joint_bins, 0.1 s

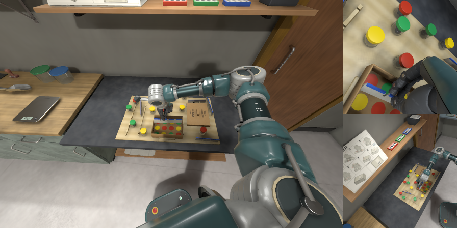R joints 85 41 -102 107 62 -85 98, 504 -129 69, -30 4 -95, 82 -49 -28, 0, tips 16 40 124, 26 51 125, 8 54 125, -10 43 56, -22 42 51. Torso joints 714. Base. Head -21 52. Camera 124 -31 608, 57 -22 -79, -36 -93 0

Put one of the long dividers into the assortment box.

128 128 128 128 128 128 128 1 128 128 128 128 128 128 128 128 128 128 128 128 128 128 128 128 128 128 128 128 128
